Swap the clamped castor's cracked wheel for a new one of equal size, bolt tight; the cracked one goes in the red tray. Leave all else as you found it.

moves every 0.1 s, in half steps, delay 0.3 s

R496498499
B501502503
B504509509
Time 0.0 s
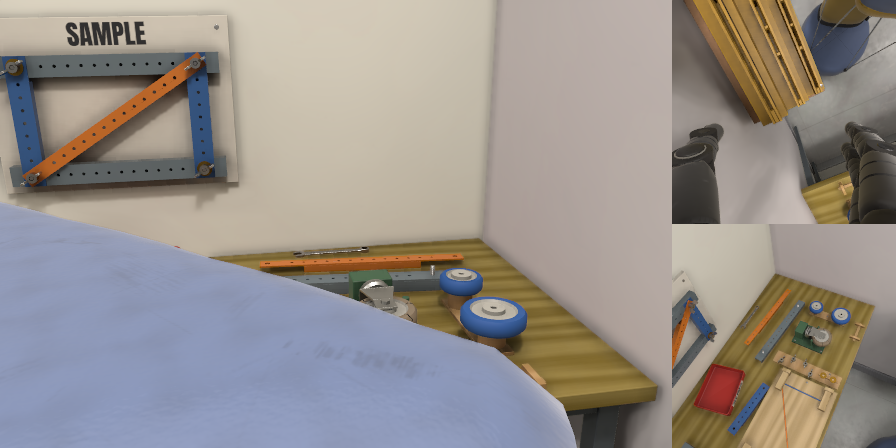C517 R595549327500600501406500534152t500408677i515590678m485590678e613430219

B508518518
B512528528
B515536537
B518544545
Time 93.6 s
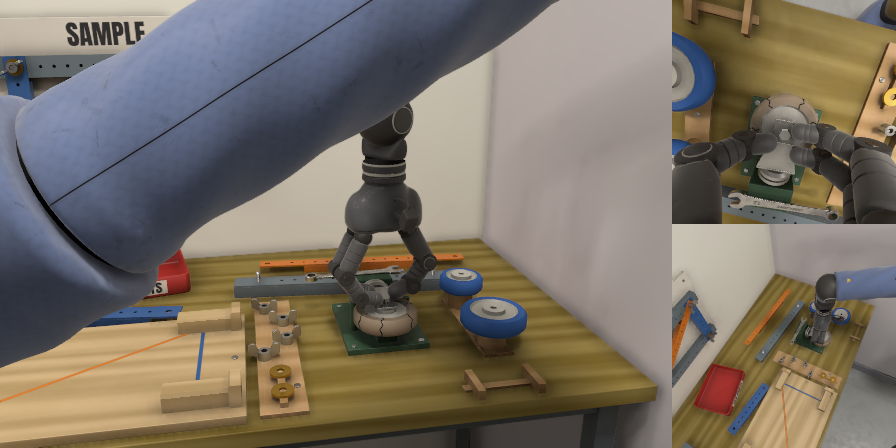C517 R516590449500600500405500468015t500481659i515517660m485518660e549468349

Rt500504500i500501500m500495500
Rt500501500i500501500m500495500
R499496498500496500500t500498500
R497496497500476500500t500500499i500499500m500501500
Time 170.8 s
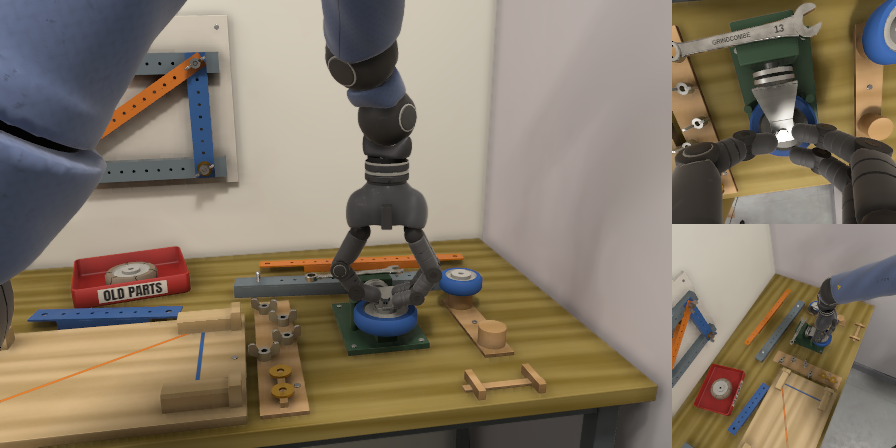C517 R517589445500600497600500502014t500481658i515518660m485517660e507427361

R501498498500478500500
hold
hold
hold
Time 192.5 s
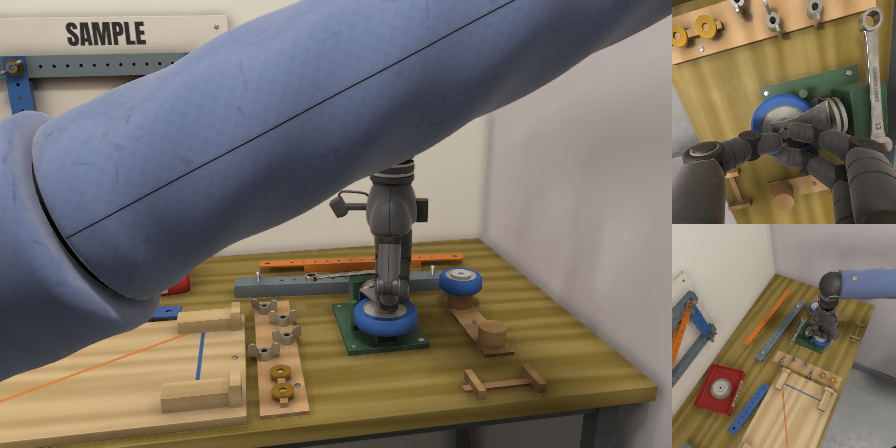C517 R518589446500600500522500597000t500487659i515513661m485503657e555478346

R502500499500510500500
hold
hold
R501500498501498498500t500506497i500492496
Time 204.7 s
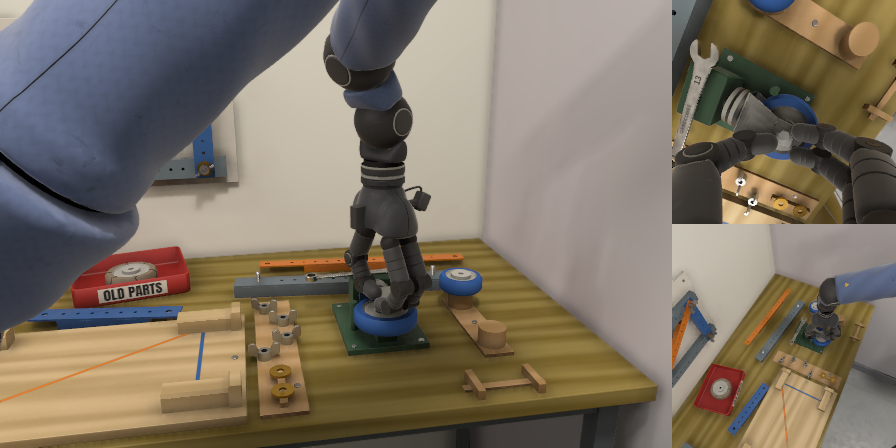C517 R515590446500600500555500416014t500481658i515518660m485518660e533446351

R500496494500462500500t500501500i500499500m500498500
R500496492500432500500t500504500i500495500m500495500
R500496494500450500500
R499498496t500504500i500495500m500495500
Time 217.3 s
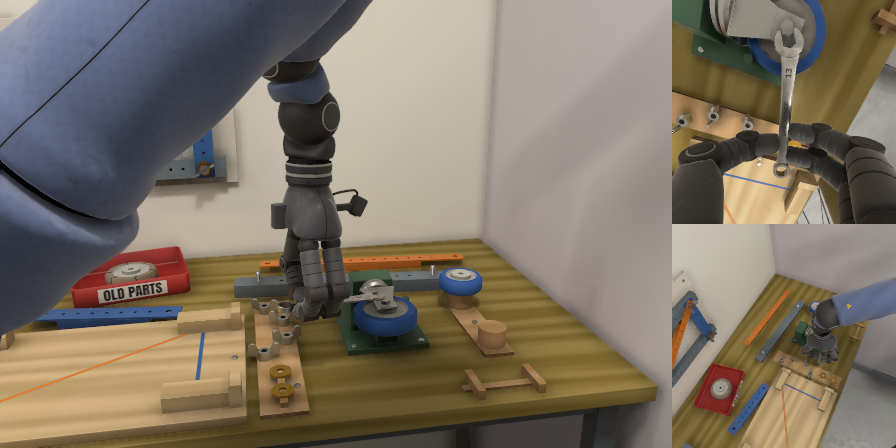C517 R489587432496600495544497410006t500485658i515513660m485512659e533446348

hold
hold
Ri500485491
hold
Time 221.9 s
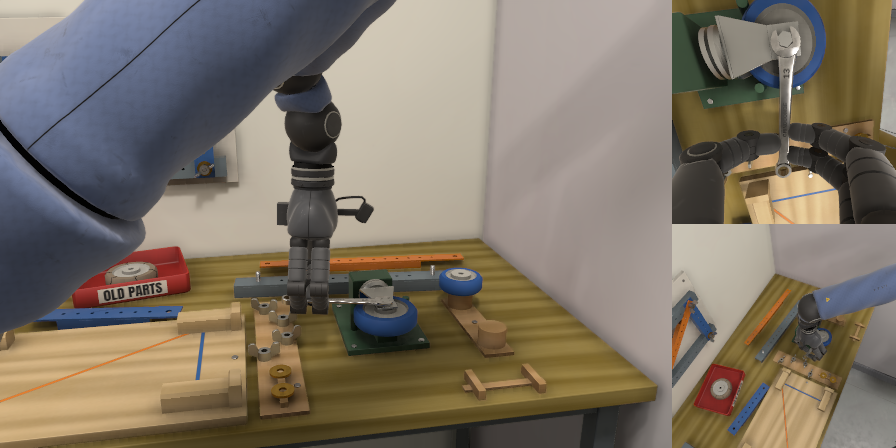C517 R489592446497600493496492400005t500486658i515513660m485514660e534452364

R501496511500506500500t500513493i500484490
hold
Rt500514491i500485492m500483492
hold
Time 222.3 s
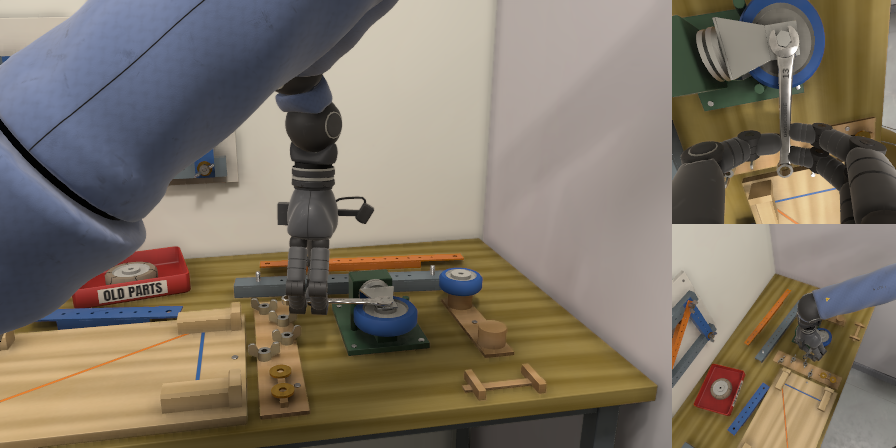C517 R489592446496600493493492401006t500487658i515514660m485515660e534453364

R502494507
R502494501500494500500
R500494492500486500500
R500496485500482500500
R501496482500482500500
R500496485500488500500
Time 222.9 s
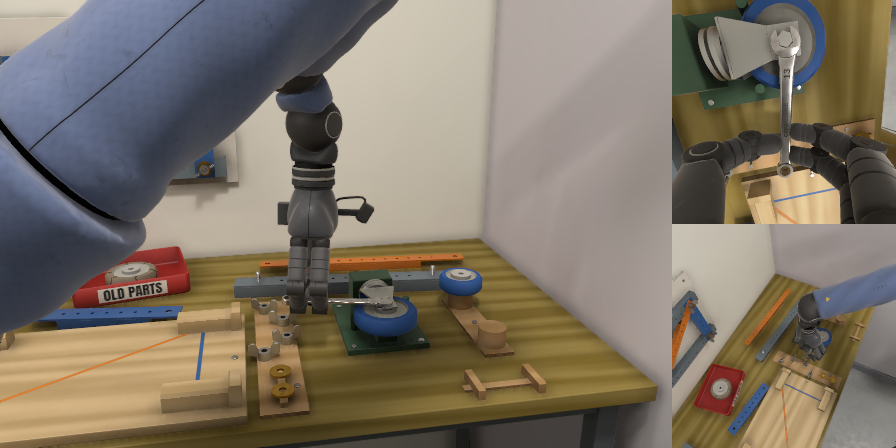C517 R489591446496600493496492400005t500487658i515514660m485515661e534453364

R497496491
R492496493
R488496492
R484496491
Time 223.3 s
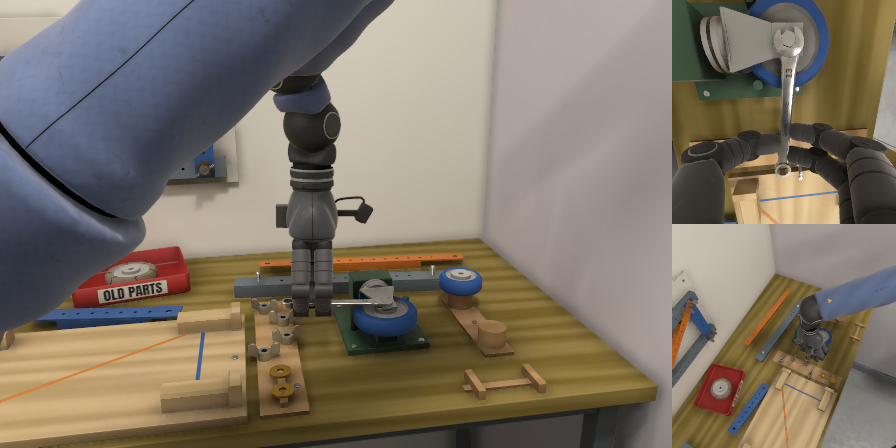C517 R489591444497600492506493400005t500486658i515514660m485514660e534451362

R482494490
R483492493
R485486493
R492480498
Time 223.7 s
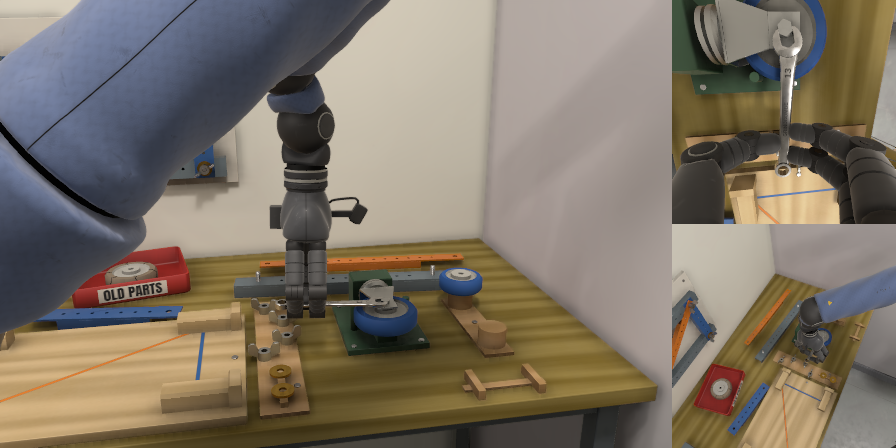C517 R487591443497600492506492401005t500486658i515514660m485514660e534451362

R499476502500504500500
R509482511500512500500
R518490522500520500500
R529496536501530498500e503510518
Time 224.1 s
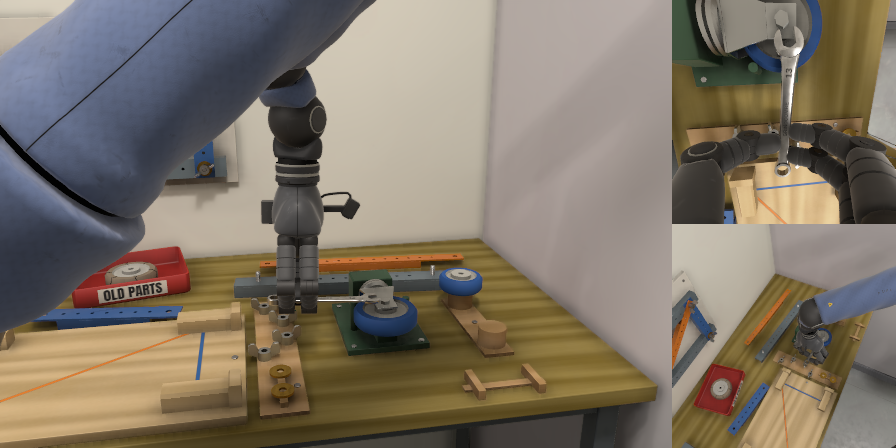C517 R485589442497600492506492400005t500486658i515514660m485514660e533450361

R536496547501540498500e503512524
R542496555501546498500
R545496558501548498500
R547496558501550498500
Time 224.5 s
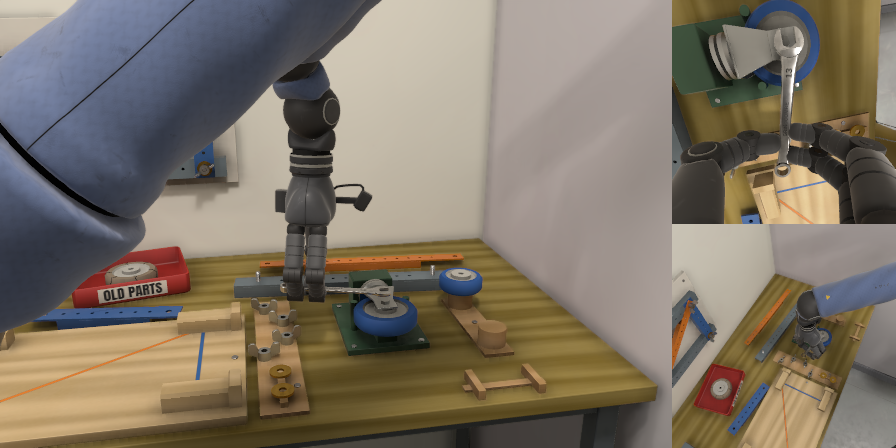C517 R490587448496600493488492401005t500486658i515514660m485514660e533450362

R547496558501550496500
R544496560503552497500
R544496560502550499500
R545496558501550498500
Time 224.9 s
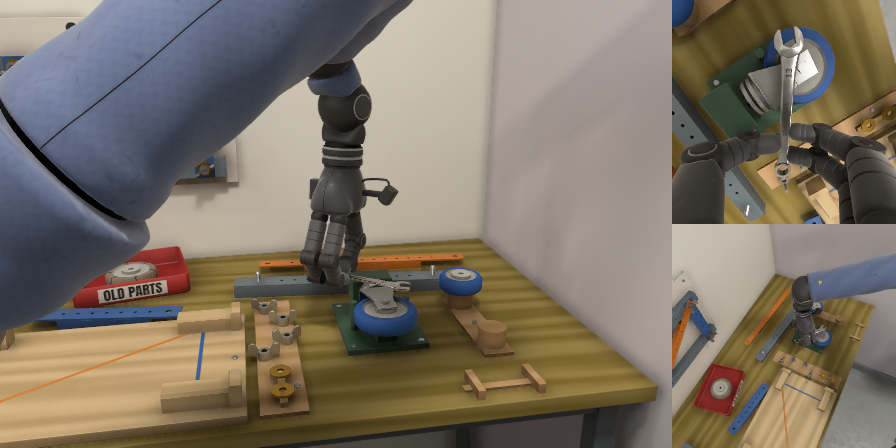C517 R500587461494600494453492412005t500486658i515514660m485514660e535454368

R545496558501550496500
R544496560501550496500
R546494560501550496500
R547496558501552498500
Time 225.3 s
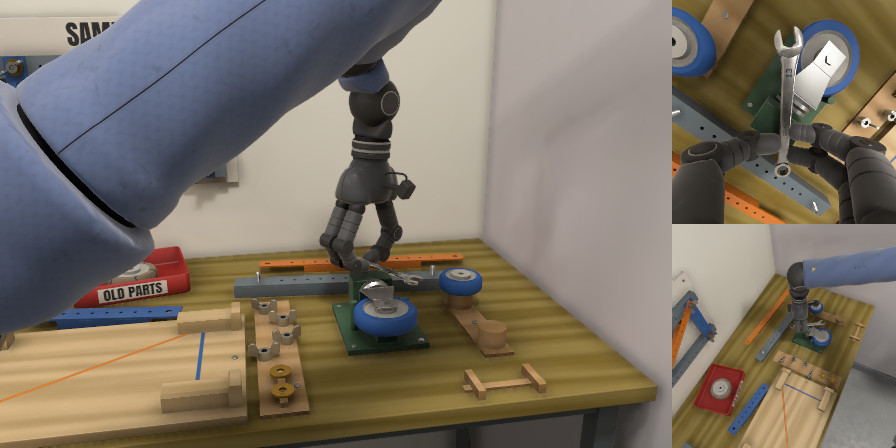C517 R510587475493600496424492436005t500486658i515514660m485514660e537460374

R547496558501552498500t500515489m500486492
R546496560501550496500
R544496560501550496500
R544496560501550498500
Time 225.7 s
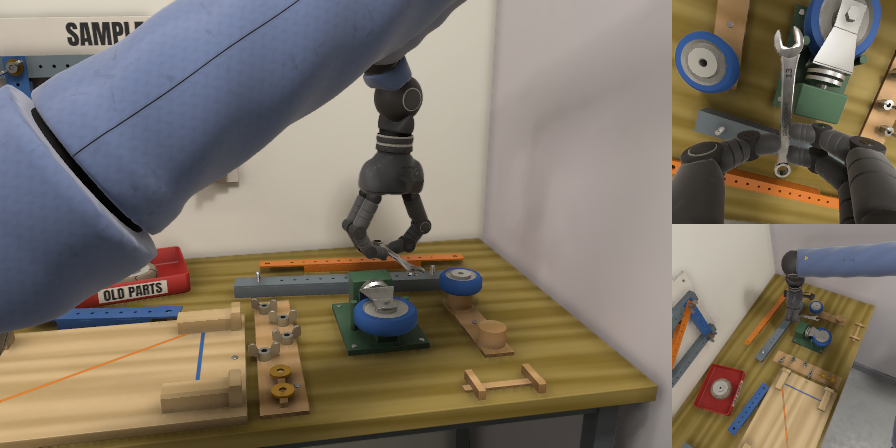C517 R520587488493600499405493470005t500486658i515514660m485514660e537466381

R545496558502548499500
R543494557501548496500
R540494552501546498500
R538494553501544498500
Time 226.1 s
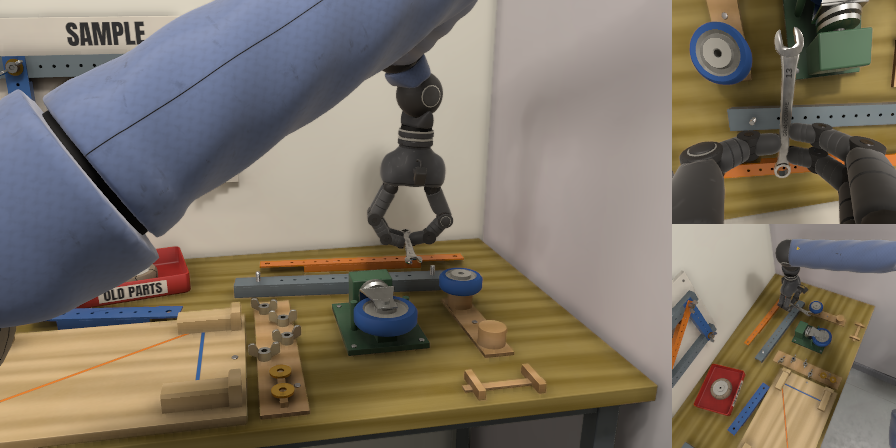C517 R530587502493600500400493507005t500486657i515514660m485513660e535470391

R539496550501544498500
R537496549501542498500
R535496544502538499500
R535496544502538499500
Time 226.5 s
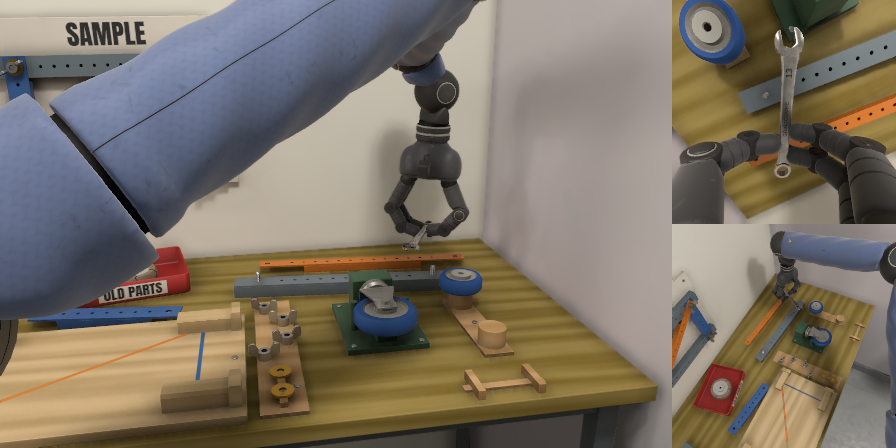C517 R540587514495600502408494540005t500486657i515514660m485513660e531475401

R535496544502540499500
R535504544503544497500
R537510545503548497500
R540518546506552495500
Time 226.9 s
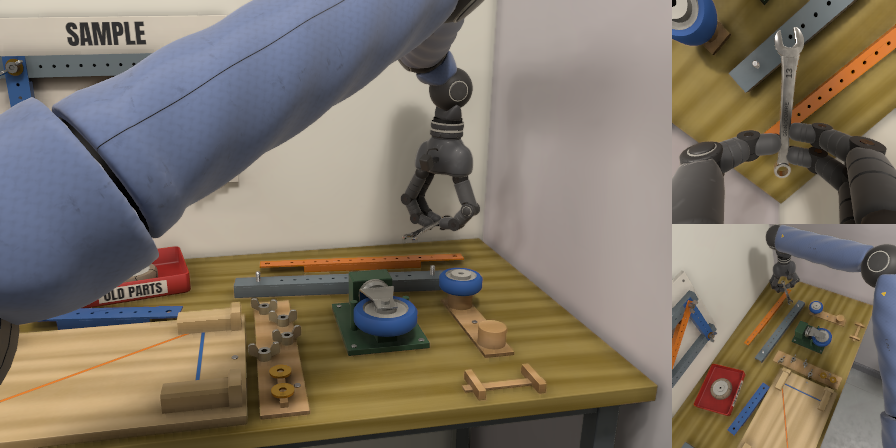C517 R548587524495600503425494565005t500486657i515514660m485513660e526479411

R539522543506552494500
R534526538506546494500
R526530531506538495500
R515536519505524497500
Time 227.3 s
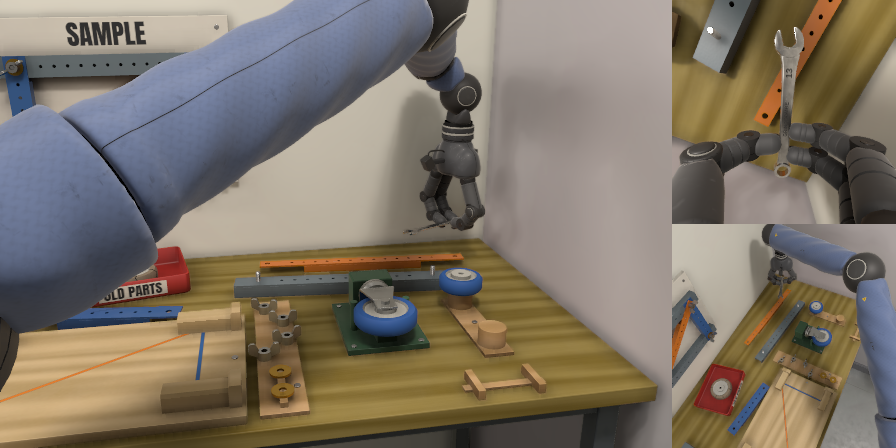C517 R556590535499600506453494588005t500486657i515514660m485513660e520487421

R505538510502512499500
R501534502
R498528499
R498520499502500499500
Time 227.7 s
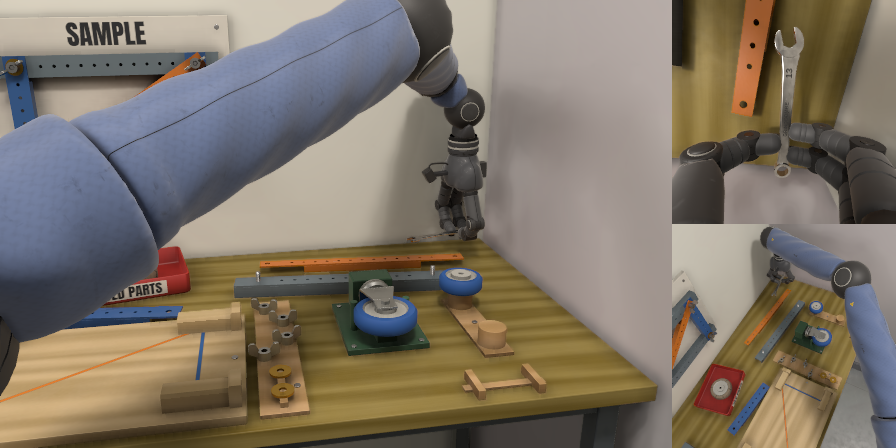C517 R562598541503600508475493597005t500486657i515514660m485513660e518495428

R496512499
R497508497
R499506498
hold
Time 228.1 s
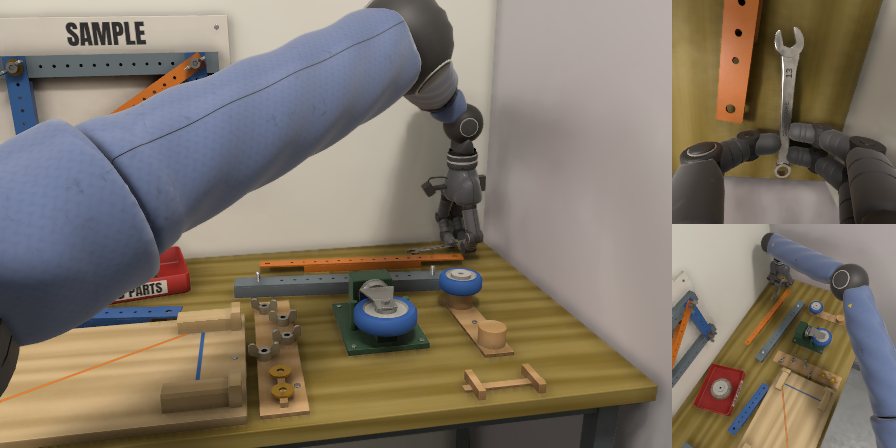C517 R562605542504600509476492597005t500486657i515514660m485513660e518499429

hold
hold
hold
Rt500515490m500487493
